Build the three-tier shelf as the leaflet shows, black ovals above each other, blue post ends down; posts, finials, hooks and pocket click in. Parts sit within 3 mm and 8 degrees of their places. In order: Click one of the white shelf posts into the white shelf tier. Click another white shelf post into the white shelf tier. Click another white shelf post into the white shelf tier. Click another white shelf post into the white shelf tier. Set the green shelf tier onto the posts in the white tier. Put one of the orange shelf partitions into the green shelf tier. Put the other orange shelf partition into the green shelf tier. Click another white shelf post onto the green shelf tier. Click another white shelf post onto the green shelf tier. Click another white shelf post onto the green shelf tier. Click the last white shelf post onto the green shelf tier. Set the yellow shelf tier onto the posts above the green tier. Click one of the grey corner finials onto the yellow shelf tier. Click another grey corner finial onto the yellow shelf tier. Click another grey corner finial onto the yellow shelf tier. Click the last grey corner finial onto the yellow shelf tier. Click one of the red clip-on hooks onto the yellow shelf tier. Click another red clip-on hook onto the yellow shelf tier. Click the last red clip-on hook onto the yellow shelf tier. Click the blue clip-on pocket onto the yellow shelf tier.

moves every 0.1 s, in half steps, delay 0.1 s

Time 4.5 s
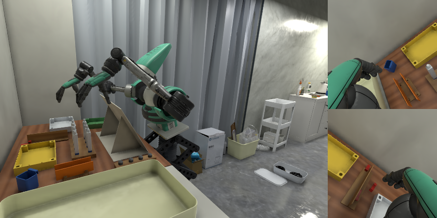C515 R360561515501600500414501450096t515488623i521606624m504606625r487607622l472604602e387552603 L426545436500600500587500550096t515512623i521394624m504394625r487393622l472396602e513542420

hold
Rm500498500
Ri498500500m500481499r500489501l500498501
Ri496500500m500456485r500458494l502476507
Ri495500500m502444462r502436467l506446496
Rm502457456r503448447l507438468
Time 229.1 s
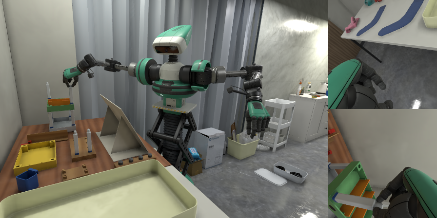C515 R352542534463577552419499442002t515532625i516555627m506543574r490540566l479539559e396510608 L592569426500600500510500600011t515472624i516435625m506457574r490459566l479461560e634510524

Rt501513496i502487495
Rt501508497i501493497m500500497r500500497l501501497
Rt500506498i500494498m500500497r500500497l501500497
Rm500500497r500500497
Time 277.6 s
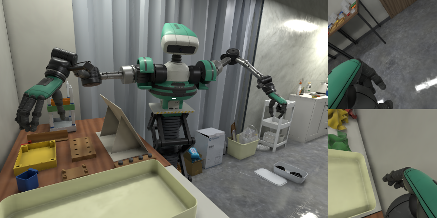C515 R412548381499600497481497402096t515488623i521606624m504606625r488607622l472604602e403522487 L667569502500600500437500578011t515472624i516435625m506457574r490459566l479461560e624484592

R488504518500510500500t500508501i500487501m500491500r500492500l500494503
R477506538500518500500t500512501i500485501m500488500r500488500l500490505
R465510557502528498500t500514501i500489500m500489500r500488500l500489505
R460514564502536498500i500489500m500488500r500488500l500488503
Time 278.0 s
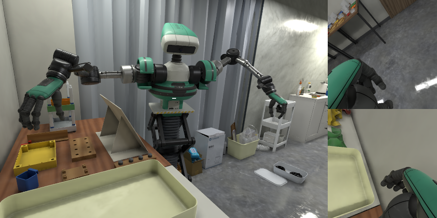C515 R409549386499600498473497404083t515496624i521592625m504596625r488597622l472595607e400521491 L667569502500600500437500578011t515472624i516435625m506457574r490459566l479461560e624484592

R460522562502540498500i500488500m500488500r500488500l500488501
R461526558504540499500t500502498i500489500m500488500r500488500l500488500
R464526550505540497500t500507499i500489500m500488500r500488500l500490500
R467526547503542496500t500510500i500488500m500488500r500488500l500489500
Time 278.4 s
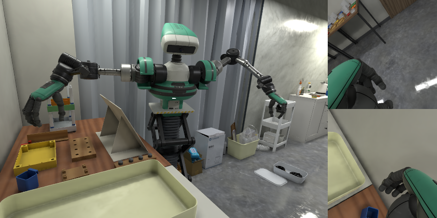C515 R400553398499600500447499415060t515505625i521578626m504582625r488582622l472579609e395516501 L667569502500600500437500578011t515472624i516435625m506457574r490459566l479461560e624484592

R470528543502542498500t500511500i500495500m500488500r500488500l500495500
R470528539502540498500t500512500i500494500m500495500r500495500l500496500
R473530536502540498500t500511500m500495500r500495500l500498500
R473530534502540498500t500503500i500498500m500499500
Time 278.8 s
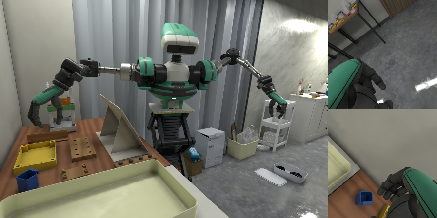C515 R394559407501600501425501434037t515518624i521569626m504570625r488571622l472571609e394513506 L667569502500600500437500578011t515472624i516435625m506457574r490459566l479461560e624484592

R476528532503540496500t501509498i500493498m500494499
R476528532503540496500t500502500i500499500m500499500
R476528530503540496500t500505499i500498499m500499499
R478528529502540498500t501515497i500494499m500497499
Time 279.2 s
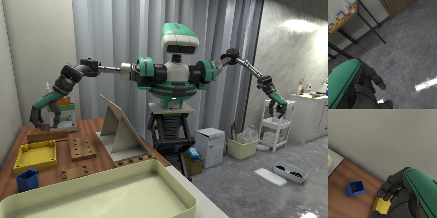C515 R389565413504600501409504458026t515525624i521565625m504567625r488568622l472570609e393512508 L667569502500600500437500578011t515472624i516435625m506457574r490459566l479461560e624484592

R479528527502540498500t500501500i500501500m499500500
R479528527500540498500t501508498i500497499m500498499
R481528527501540496500t499493502i500506501m500502501
R481526525501540496500
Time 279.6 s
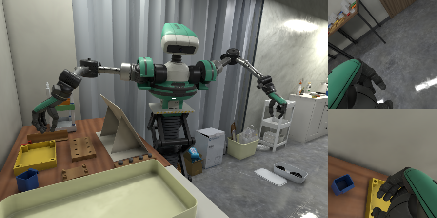C515 R385571419506600500401506485017t516532623i521563624m504565624r488568622l472570609e394513507 L667569502500600500437500578011t515472624i516435625m506457574r490459566l479461560e624484592

R481526523501540496500m500502501
R481526523500540498500
R481526523500542498500
R483524523500542498500
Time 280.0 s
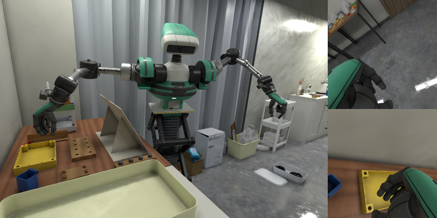C515 R381576423508600499401508513025t515527624i521567625m504567625r488568622l472570609e394514505 L667569502500600500437500578011t515472624i516435625m506457574r490459566l479461560e624484592

R485524524501540496500
R484524521498540498500
R484524521498540498500
R484524521498540498500
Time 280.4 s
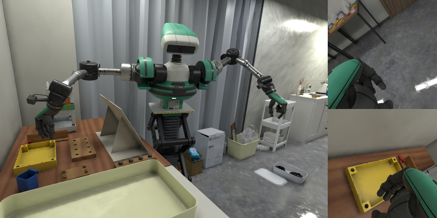C515 R378581428509600496409510541025t515527624i521567625m504567625r488568622l472570609e394516504 L667569502500600500437500578011t515472624i516435625m506457574r490459566l479461560e624484592

R486522520498540498500
R486522520498540498500
R486522520498540498500
R486522522498540498500
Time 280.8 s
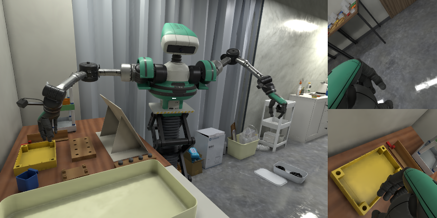C515 R375586432509599492425512565025t515527624i521567625m504567625r488568622l472570609e395517502 L667569502500600500437500578011t515472624i516435625m506457574r490459566l479461560e624484592

R488522520498540498500
R488520520498540498500
R488520520498540498500
R486520520498540498500
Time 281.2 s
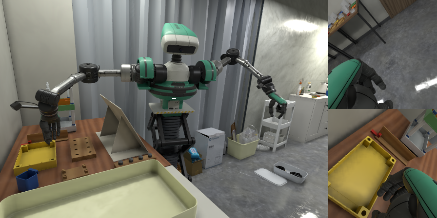C515 R373590435508599489443514581025t515527624i521567625m504567625r488568622l472570609e395519501 L667569502500600500437500578011t515472624i516435625m506457574r490459566l479461560e624484592

R488520520498540500500
R488520518496540499500
R490518519496540499500
R490518521496540499500
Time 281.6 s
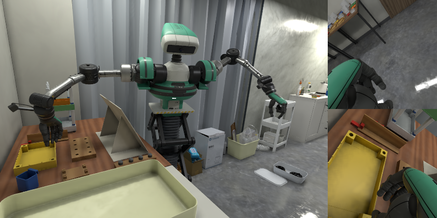C515 R370594439505599485468515594025t515527624i521567625m504567625r488568622l472570609e396520500 L667569502500600500437500578011t515472624i516435625m506457574r490459566l479461560e624484592

R490518521498540500500
R490516521498542500500
R490516519498540500500
R490516521496540499500
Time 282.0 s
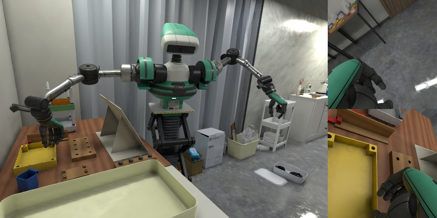C515 R368598443500598483500517598025t515527624i521567625m504567625r488568622l472570609e396520500 L667569502500600500437500578011t515472624i516435625m506457574r490459566l479461560e624484592

R492514521496540499500
R492512521496540499500
R492512521498540502500
R492510521498540502500
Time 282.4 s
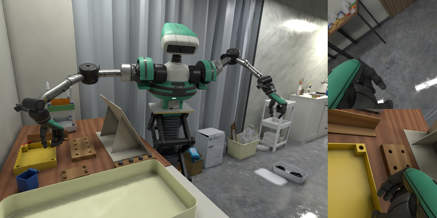C515 R366601447494598481528520594025t515527624i521567625m504567625r488568622l472570609e395520502 L667569502500600500437500578011t515472624i516435625m506457574r490459566l479461560e624484592

R494508523498540502500
R494508523496540499500
R496504524496540499500
R498502524498540502500
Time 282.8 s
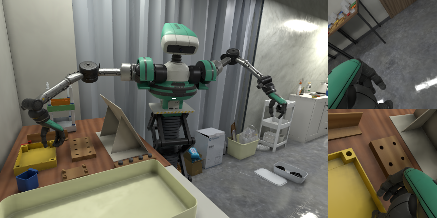C515 R364603452488598482553522582025t515527624i521567625m504567625r488568622l472570609e394517504 L667569502500600500437500578011t515472624i516435625m506457574r490459566l479461560e624484592

R500498522498540502500
R500498520498538502500
R501498514498532502500
R502502509500524500500
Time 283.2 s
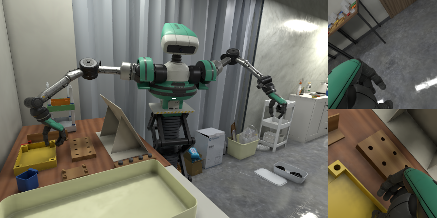C515 R364603456482597485573524564025t515527624i521567625m504567625r488568622l472570609e394513507 L667569502500600500437500578011t515472624i516435625m506457574r490459566l479461560e624484592

hold
R500500502500504500500
hold
hold
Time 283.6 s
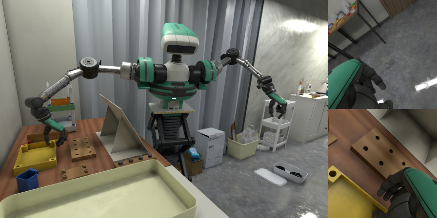C515 R364603457481597486578524558025t515527624i521567625m504567625r488568622l472570609e393512508 L667569502500600500437500578011t515472624i516435625m506457574r490459566l479461560e624484592

R500500500
R502508500
R507522503498498500500
R509536506
R507542503
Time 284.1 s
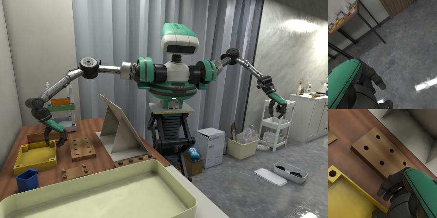C515 R365605457481597486577524558025t515527624i521567625m504567625r488568622l472570609e393512508 L667569502500600500437500578011t515472624i516435625m506457574r490459566l479461560e624484592

R504544501
R500540500
R500530500
hold
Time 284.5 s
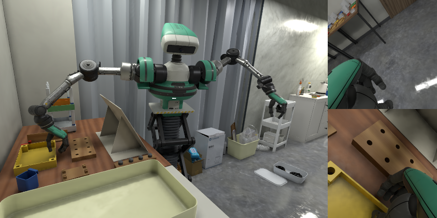C515 R366614458481597485577524559025t515527624i521567625m504567625r488568622l472570609e394516506 L667569502500600500437500578011t515472624i516435625m506457574r490459566l479461560e624484592

hold
hold
Rt500505500i500496500m500495500r500495500l500495500
hold
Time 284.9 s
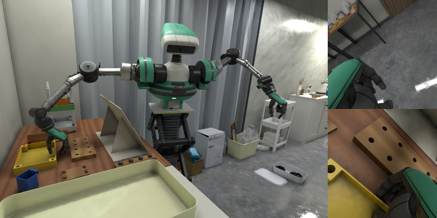C515 R366616458481597485577524559025t515527624i521567625m504567625r488568622l472570609e394517505 L667569502500600500437500578011t515472624i516435625m506457574r490459566l479461560e624484592

Rt500505500i500496500m500495500r500495500l500495500
Rt500504500i500496500m500495500r500495500l500494500
Rt500504500i500496500m500495500r500495500l500494500
Rt500504500i500495500m500495500r500495500l500494500
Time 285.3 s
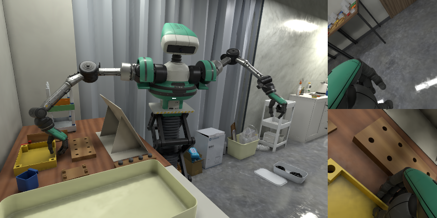C515 R366616458481597485577524559015t515532624i521563625m504561625r488562622l472564609e394517505 L667569502500600500437500578011t515472624i516435625m506457574r490459566l479461560e624484592

Rt500504500i500495500m500495500r500495500l500494500
Rt500504500i500495500m500495500r500495500l500494500
Rt500504500i500495500m500495500r500495500l501495500
Rt500504500i500495500m500495500r500495500
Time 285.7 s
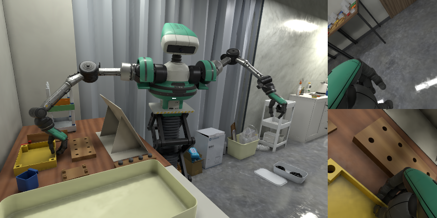C515 R366615458481597485577524559004t515537624i521557625m504555625r488556622l472556610e394517505 L667569502500600500437500578011t515472624i516435625m506457574r490459566l479461560e624484592

Rt500502500i500499500m500499500
Rt502516493i499492496m500496497r500496500l500498500
Rt504532484i499484492m501492495
Rt506541474i498478488m501488493
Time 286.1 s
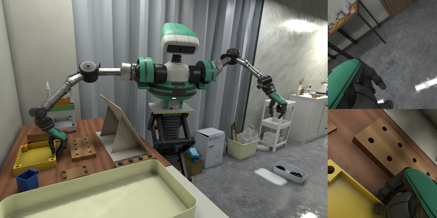C515 R366615458481597485577524559000t515539625i521555626m504553626r488551622l473553609e394517505 L667569502500600500437500578011t515472624i516435625m506457574r490459566l479461560e624484592

Rt506539476r501493496
Rt505539476i497478489r501492496l500499500
hold
Rr501494497
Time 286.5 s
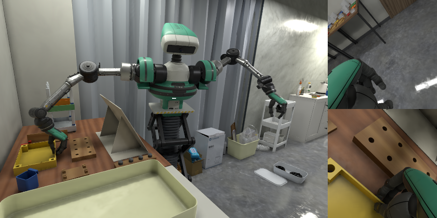C515 R366616458481597485577524559000t516541624i522554625m505552625r488549622l472551610e394517505 L667569502500600500437500578011t515472624i516435625m506457574r490459566l479461560e624484592

hold
R500496500
R500484500
R498468500
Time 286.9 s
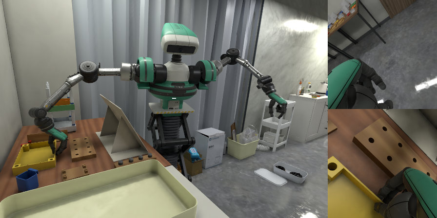C515 R366616458481597485577524559000t516541624i521554625m504552625r487549622l472551610e394517505 L667569502500600500437500578011t515472624i516435625m506457574r490459566l479461560e624484592

R500458500
R500454500e494480519
R502460500
R498466500
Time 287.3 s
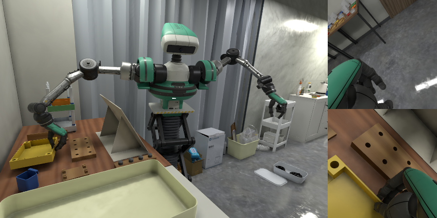C515 R366610458481597485577524559000t517541624i521554625m504552625r488547621l472551610e393514508 L666569502500600500437500578011t515472624i516435625m506457574r490459566l479461560e624484592

R500482502
hold
Rt503538476i498477488r501497499
hold
